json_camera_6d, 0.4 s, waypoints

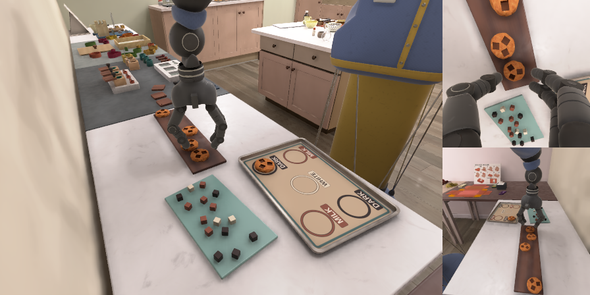R -60 -19 677, 5 82 58, 99 -12 8, 56, tips 0 -40 177, 15 39 178, -15 38 178. Camera 1219, -5 -82 -58
{"arm": {"position": [-0.060, -0.019, 0.677], "rotation": [-0.129, -0.566, 0.814, 0.990, -0.118, 0.076], "gripper": 0.056, "thumb": [0.000, -0.040, 0.177], "index": [0.015, 0.039, 0.178], "middle": [-0.015, 0.038, 0.178]}}

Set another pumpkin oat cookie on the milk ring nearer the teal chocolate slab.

{"arm": {"position": [-0.065, -0.015, 0.683], "rotation": [-0.162, -0.564, 0.810, 0.986, -0.135, 0.103], "gripper": 0.056, "thumb": [0.000, -0.040, 0.177], "index": [0.015, 0.039, 0.178], "middle": [-0.015, 0.039, 0.178]}}
